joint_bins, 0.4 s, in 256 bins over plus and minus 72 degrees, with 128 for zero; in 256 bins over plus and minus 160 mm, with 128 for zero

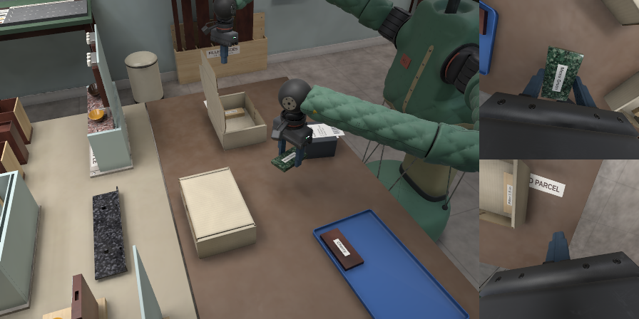R joints 120 46 -116 94 110 -78 11, 848 -282 162, 8 8 -99, 51 -86 -3, 0. L joints 101 54 -92 97 97 -96 68, 807 342 134, 0 0 -100, 42 -91 0, 54. Torso joints 453. Base. Camera 1163 1108 845, -19 -73 -65, -96 28 -2

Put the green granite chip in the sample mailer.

128 128 128 128 128 128 128 0 127 108 129 117 128 129 100 92 127 128 128 128
